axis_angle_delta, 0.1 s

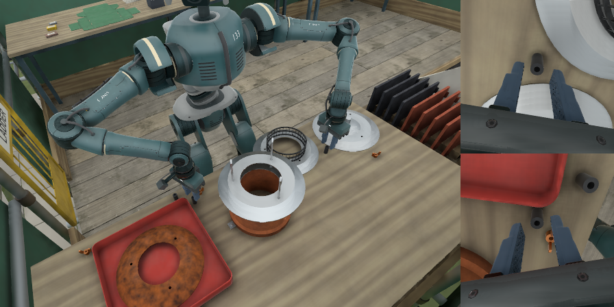R 322 -280 56, 0 0 -100, -94 -34 -1, 32. L 420 279 54, 1 0 -100, -100 -1 -1, 32. Base. Camera 871 -412 829, -60 33 -73, 54 84 -7

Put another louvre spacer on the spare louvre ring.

right position: 0.0 0.0 -0.4
left position: 0.0 0.0 -0.3; rotation: 0.23 -0.20 0.95 0.2
